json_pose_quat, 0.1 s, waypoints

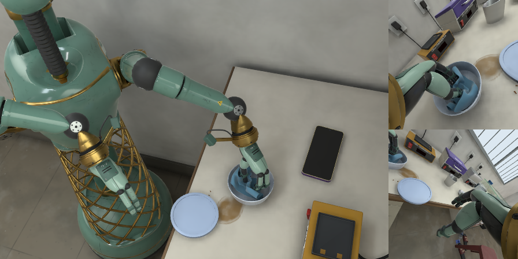R 409 26 910, 12 7 -99, 98 12 13, 68, tips 13 -1 105, 18 79 106, 3 80 105. L 472 310 819, 6 -20 -98, -95 -31 0, 18, tips 13 -23 105, 18 -55 106, 4 -53 105. Camera 918 18 1778, -56 21 -80, 45 89 -8
{"right": {"position": [0.409, 0.026, 0.910], "rotation": [0.021, 0.661, 0.747, 0.068], "gripper": 0.068, "thumb": [0.013, -0.001, 0.105], "index": [0.018, 0.079, 0.106], "middle": [0.003, 0.080, 0.105]}, "left": {"position": [0.472, 0.310, 0.819], "rotation": [0.063, 0.804, -0.586, 0.083], "gripper": 0.018, "thumb": [0.013, -0.023, 0.105], "index": [0.018, -0.055, 0.106], "middle": [0.004, -0.053, 0.105]}}

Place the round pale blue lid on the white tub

{"right": {"position": [0.411, 0.030, 0.900], "rotation": [0.037, 0.613, 0.779, 0.125], "gripper": 0.049, "thumb": [0.013, 0.010, 0.105], "index": [0.018, 0.069, 0.106], "middle": [0.003, 0.068, 0.105]}, "left": {"position": [0.472, 0.310, 0.820], "rotation": [0.067, 0.804, -0.584, 0.086], "gripper": 0.024, "thumb": [0.013, -0.021, 0.105], "index": [0.018, -0.057, 0.106], "middle": [0.004, -0.058, 0.106]}}
